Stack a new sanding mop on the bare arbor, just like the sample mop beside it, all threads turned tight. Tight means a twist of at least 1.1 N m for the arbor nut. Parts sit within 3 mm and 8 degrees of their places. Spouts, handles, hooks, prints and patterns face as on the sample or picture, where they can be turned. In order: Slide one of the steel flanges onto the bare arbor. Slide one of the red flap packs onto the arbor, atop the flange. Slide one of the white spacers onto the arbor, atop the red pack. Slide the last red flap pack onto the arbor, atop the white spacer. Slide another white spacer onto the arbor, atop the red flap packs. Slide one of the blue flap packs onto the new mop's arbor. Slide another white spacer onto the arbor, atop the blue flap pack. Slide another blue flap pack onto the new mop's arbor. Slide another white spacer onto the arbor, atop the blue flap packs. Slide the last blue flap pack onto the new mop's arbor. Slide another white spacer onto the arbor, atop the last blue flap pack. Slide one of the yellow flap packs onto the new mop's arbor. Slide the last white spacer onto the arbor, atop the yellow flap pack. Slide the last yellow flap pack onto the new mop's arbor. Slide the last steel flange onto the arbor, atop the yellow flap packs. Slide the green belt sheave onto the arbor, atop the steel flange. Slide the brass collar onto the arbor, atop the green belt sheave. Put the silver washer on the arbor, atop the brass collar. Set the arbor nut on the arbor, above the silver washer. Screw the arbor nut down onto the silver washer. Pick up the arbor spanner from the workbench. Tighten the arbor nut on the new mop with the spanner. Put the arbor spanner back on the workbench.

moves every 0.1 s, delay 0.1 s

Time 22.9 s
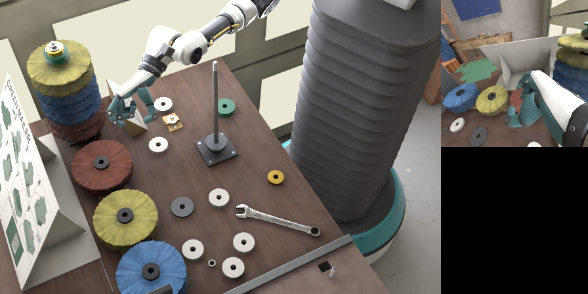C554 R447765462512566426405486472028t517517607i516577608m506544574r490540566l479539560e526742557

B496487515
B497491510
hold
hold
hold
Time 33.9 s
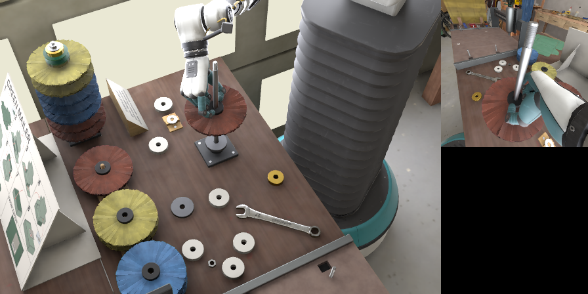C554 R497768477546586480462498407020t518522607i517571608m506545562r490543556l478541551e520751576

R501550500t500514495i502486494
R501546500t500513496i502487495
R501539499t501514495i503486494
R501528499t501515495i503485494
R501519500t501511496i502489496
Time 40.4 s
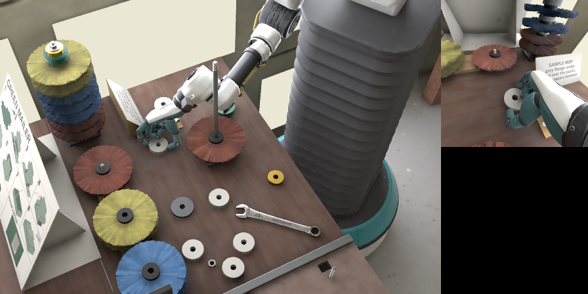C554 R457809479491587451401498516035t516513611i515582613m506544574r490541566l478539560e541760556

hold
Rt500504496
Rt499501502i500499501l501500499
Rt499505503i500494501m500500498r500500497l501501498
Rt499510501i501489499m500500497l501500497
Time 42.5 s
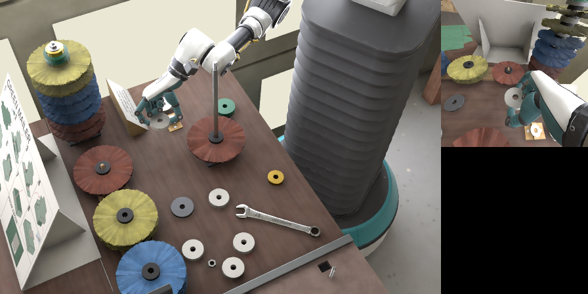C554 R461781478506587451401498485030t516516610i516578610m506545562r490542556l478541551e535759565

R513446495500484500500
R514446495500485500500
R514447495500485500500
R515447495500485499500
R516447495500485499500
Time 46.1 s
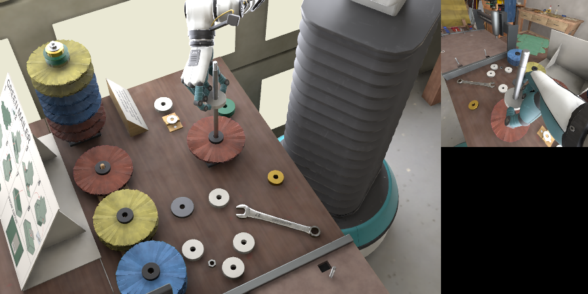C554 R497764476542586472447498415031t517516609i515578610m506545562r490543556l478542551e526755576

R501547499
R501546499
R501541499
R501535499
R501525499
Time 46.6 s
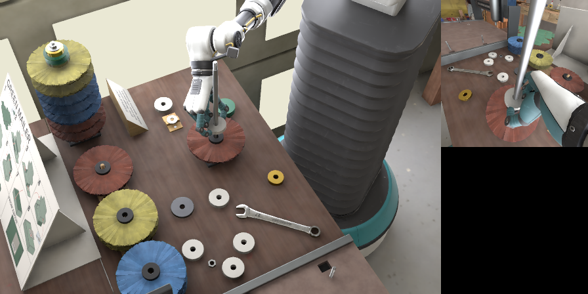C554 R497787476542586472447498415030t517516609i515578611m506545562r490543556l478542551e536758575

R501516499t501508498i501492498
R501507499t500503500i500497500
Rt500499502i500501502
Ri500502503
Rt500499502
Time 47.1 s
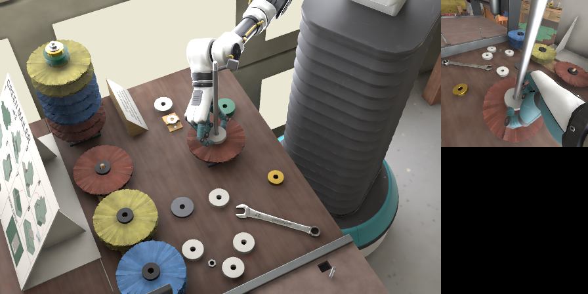C554 R497794476541586472446498416033t517514610i515579612m506545562r490543556l478542551e538759575

Rt499500502
R500499500
Rt500500501i500499500
Rt499500500
Rt501500500
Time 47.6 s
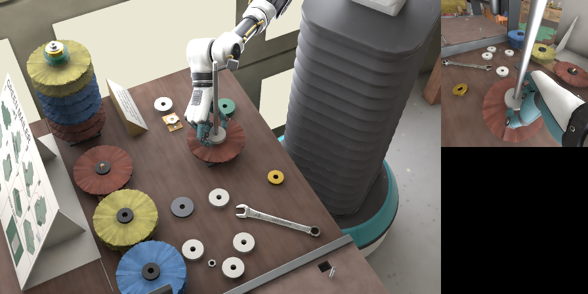C554 R497794476541586472446498416034t516514613i515580614m506545562r490543556l478542551e538759575

R497495502
R490489506
R484483509t499500498i500499496m500498512r500497510l501497509
R481480511501502500500t498503499i500498500m500498511r500497509l501497508
R477477505501505500500t499509498i501493499m500499506r500498505l501499504
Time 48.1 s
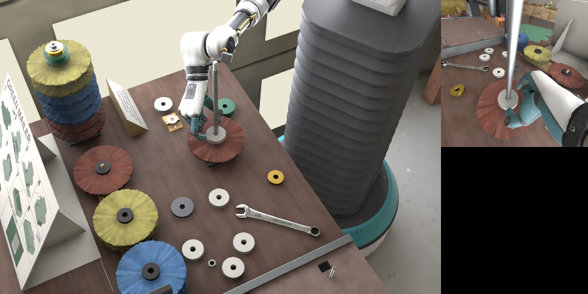C554 R491788480541587472446498416032t516514612i515578611m506543571r490540563l479539557e529755580

R473473496499509499500t500503495i500499496m500501503r500500503l500500502
R468472485497513499500t500500499i500499498r500500501
R465476478496515499500t500502500i500497498m500500499r500500499l500500499
R464479474496515500500t500499498i500501498m500500501r500500501l501500501
R464481473496515500500
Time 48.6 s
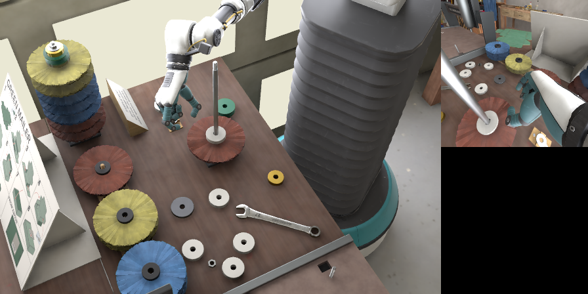C554 R474776472535584459429496430024t515519610i516573609m506544572r490540564l478539558e521753573

R465481473496515500500
R465482473497515500500
R469484476497513500500t500499500
R476487481498511500500
R485491488499507501500
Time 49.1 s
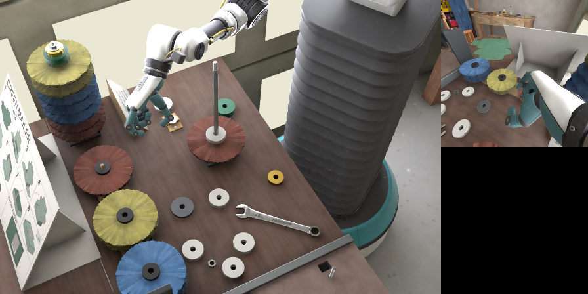C554 R456768459525581448414494449028t516517607i516577607m506544574r490540566l479539560e518752555

R494494494
R499497499
hold
R501498501500501500500
hold
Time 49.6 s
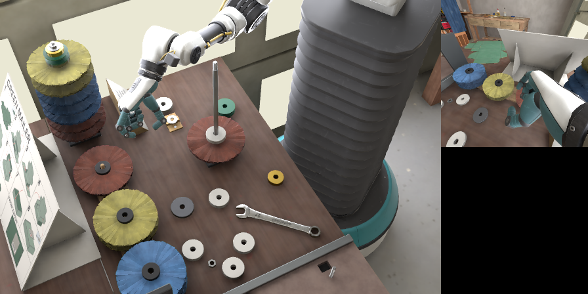C554 R454767457523582447413493452028t516517607i516577607m506544574r490540566l479539560e518751553

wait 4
R502498501
hold
hold
hold
R501501500
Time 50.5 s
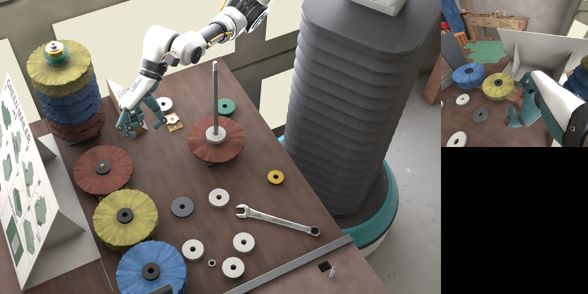C554 R454767458523582447412493452028t516517607i516577607m506544574r490540566l479539560e518751553

R501508500e498509502
R502517500e498519502
R502524500e498525502
R501522500e497524502
R500517500e496522502
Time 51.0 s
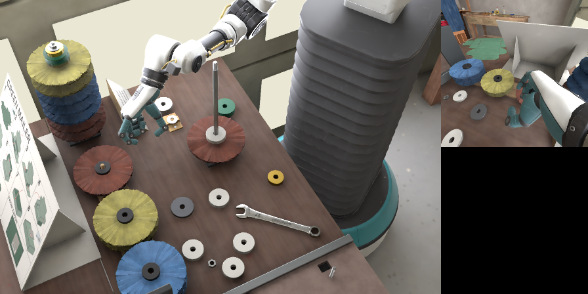C554 R454777458523582447412493452028t516517607i516577607m506544574r490540566l479539560e518760553

R501509500e496517502
hold
hold
hold
hold
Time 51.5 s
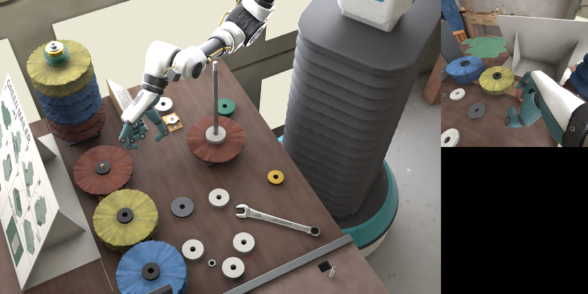C554 R454779458522582447412493452028t516517607i516577607m506544574r490540566l479539560e517764553

hold
R492503498500505500500
R482507495501510500500
R473512493503515500500
R468514492503518500500
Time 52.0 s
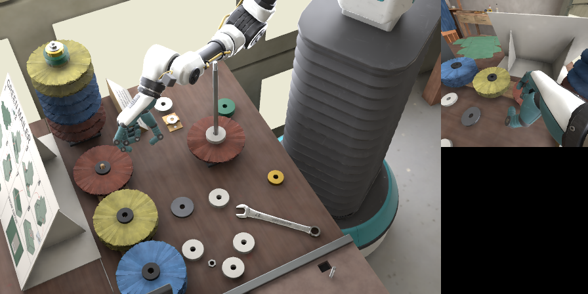C554 R449782456518582446408494460028t516517607i516577607m506544574r490540566l479539560e517764550

R467515492503520499500
R468515492503520499500
R470514494503520498500
R473514496503520498500
R477514501503520499500
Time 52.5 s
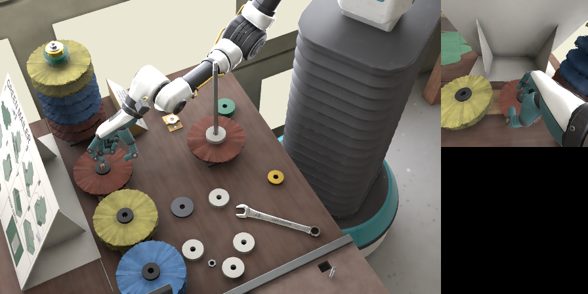C554 R430791452501585447400499497028t516517607i516577607m506544574r490540566l479539560e516758532

R482515505503520500500
R487514509502516501500
R492513509501511501500
R496508507
R499502503
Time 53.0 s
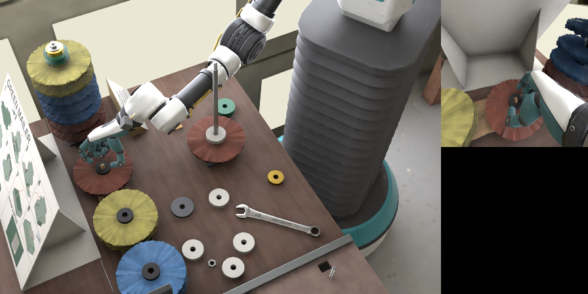C554 R423799456488586451402498520028t516517607i516577607m506544574r490540566l479539560e515755526

hold
hold
R502503501500501500500
R502507501501502500500
R501510501
R501508500
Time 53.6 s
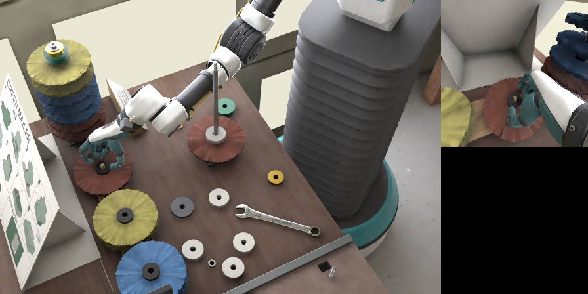C554 R422801456488587452402498522028t516517607i516577607m506544574r490540566l479539560e515754525

R501504501
hold
Rt501505500i501495501
hold
Rt500505500
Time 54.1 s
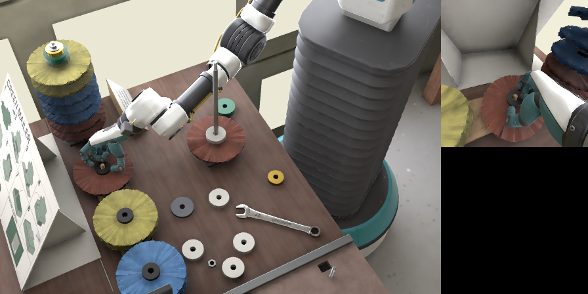C554 R422803456487587452402498522025t517519607i517574608m506544574r490540566l479539560e515754525

Ri500498500
Rt499502500i499500500
R502500501t499498500i500499499
Rt499502499i501494498m500500499r500500499l500500499
Rt500508498i502488496m500500497r500500497l500500497
Rt500513497i502486495
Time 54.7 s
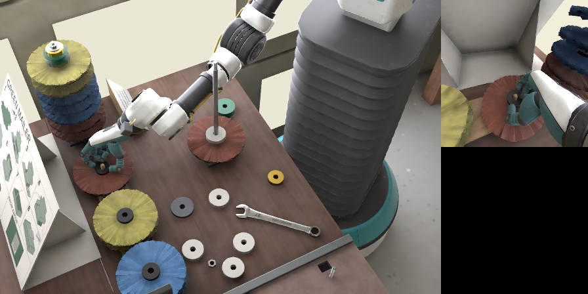C554 R422803456487587452402498522021t517521606i517571607m506544574r490540566l479539559e515754525

Rm500500497r500500497
Rt500515495i502486495m500500497r500500497l501501497
Rm500500497
Rm500500497r500500497
Rm500500497r500501497l500500498
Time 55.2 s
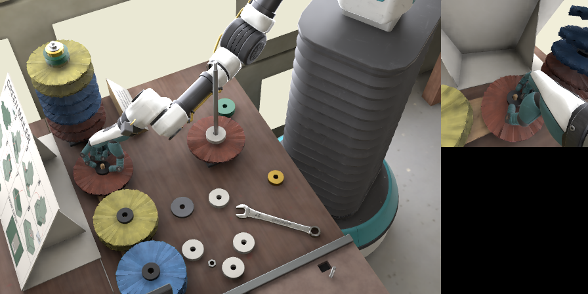C554 R422803456487587452402498522021t518522607i517571608m506544569r490540561l479540555e515754525

R501497501
R501492501m500500497r500501497l500500498
R501482501t500513496i502487495m500500497l500501498
R501472500t499508497i501491497r500501498
R502465500500499500500t499506498i501493498m500501498
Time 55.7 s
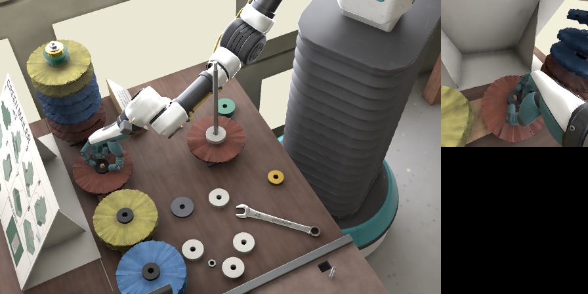C554 R422799456487587452402498522021t518522607i517570608m506544564r490541557l478541552e515755526

R504462498500497500500r500501499l500501499
R510459497500493500500r500501499
R517455496500488500500
R523451498500484500500
R526450501500482500500t500508497i501491497
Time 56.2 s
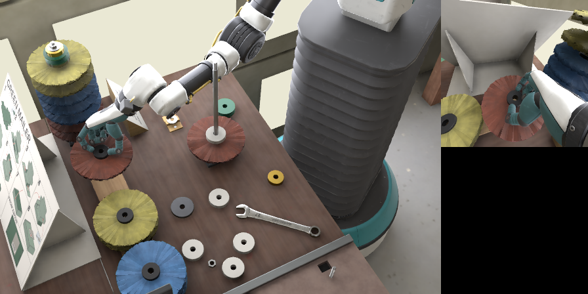C554 R427779455494587451401498510021t517522607i517570608m506545563r490542556l478542551e514756530

R527451505500481500500t501510496i502490496
R528451508500481500500t501511496i502489496
R529450510500481500500t500512496i502487495
R529452511500481500500t500514495i502486494
R530452512500481499500i502485494
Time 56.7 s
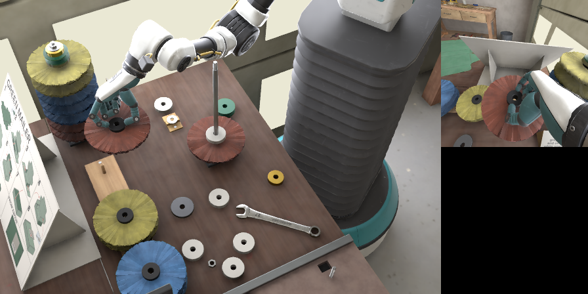C554 R440757457508587451402498481021t518522607i517570608m506545563r490542556l478542551e510756536

R531452512500481499500
R532453512500481500500
R533455512500482500500
R535456512500482499500
R537458512500482499500
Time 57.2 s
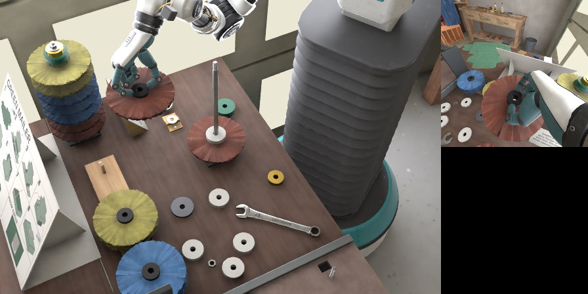C554 R458732464524587457415497447021t518522607i517570608m506545563r490542556l478542551e497748546

R540462513500482499500
R544466513500482499500
R548472513500481499500
R550478512500481499500
R549486511500481499500
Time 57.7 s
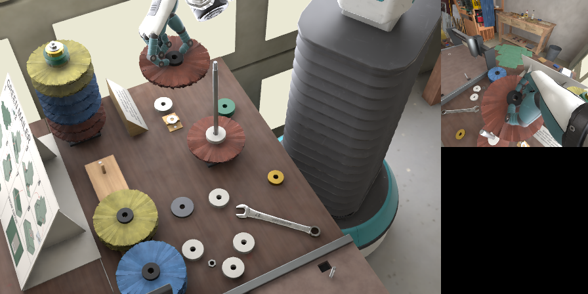C554 R480716472537587467436498423021t518522607i517570608m506545563r490542556l478542551e489738555

R545496510500481499500
R535505507500483499500
R521512503500487499500
R509512500499492499500
Rt500513495i502487495r499501500
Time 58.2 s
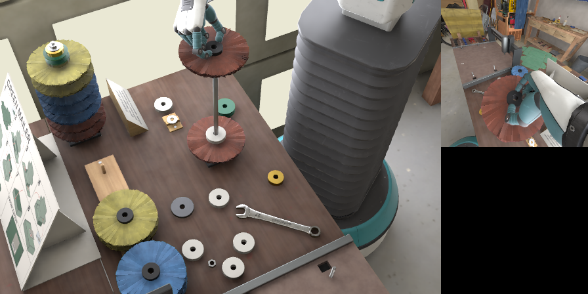C554 R497717476545587479460498408021t518522607i517570608m506545563r490542556l478542551e487737563

R502500499t499508497i501492497
Rt499507497i501493498
hold
hold
Rt500506497
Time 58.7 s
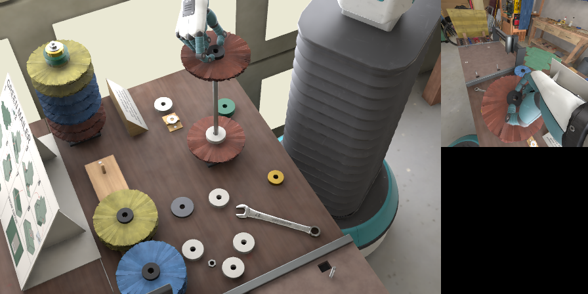C554 R498718476545587479462498408021t517522607i517571608m506545563r489543556l478542551e487737564

R501500500
R500503501
R500506501501499500500
R501508501
R501510500500500500500
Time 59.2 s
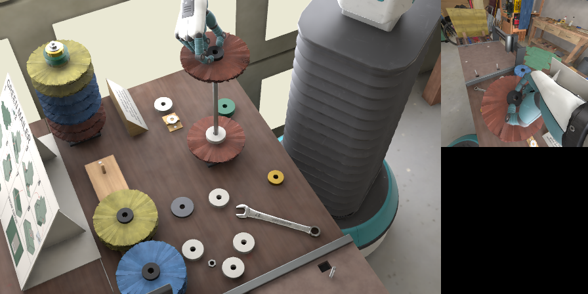C554 R497721477546587480462499407021t517522607i517571609m506545563r489543556l478542551e488737567

R501512499
R502515499
R502517499
R502521500
R502525500
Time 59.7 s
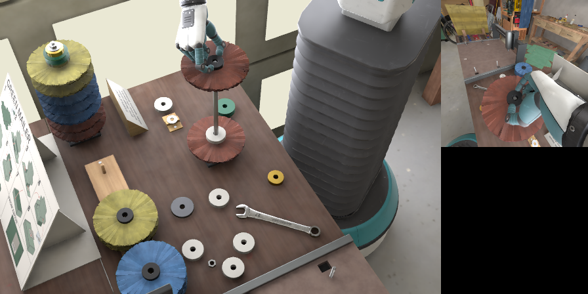C554 R497729477546587480462498407021t517522607i517571609m506545563r489543556l478542551e491741572

R502532500
R501539499
R501545499
R501547499
R502547500
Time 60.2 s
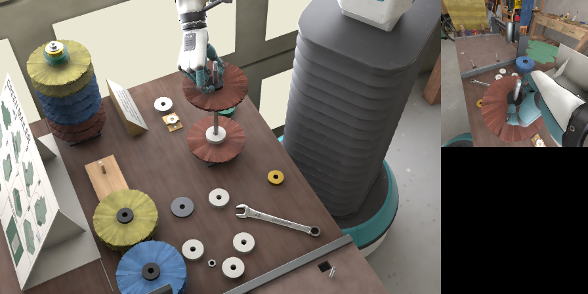C554 R497749477546587480462498407021t517522607i517571609m506545563r489543556l478542551e502752577

R502548500
R502547500
R501547500
R501544500
R501539500
